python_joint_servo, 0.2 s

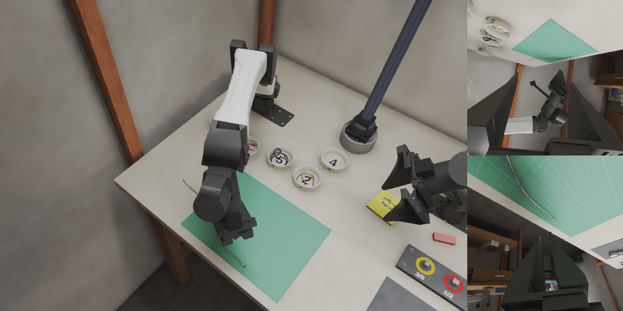R joints 26 41 59 58 76 -30, 500 -63 76, 21 37 -90, -85 52 2, 14. L joints 15 -38 131 47 56 -34, 259 170 160, 38 -68 -63, 88 48 1, 75. Camera 777 185 831, -47 -40 -78, -65 76 -1
right.servo_j([0.452, 0.718, 1.032, 1.018, 1.324, -0.519])
right.gripper.move(0.014)
left.servo_j([0.257, -0.664, 2.287, 0.813, 0.975, -0.593])
left.gripper.move(0.075)

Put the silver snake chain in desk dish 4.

right.servo_j([0.514, 0.850, 0.879, 1.036, 1.315, -0.569])
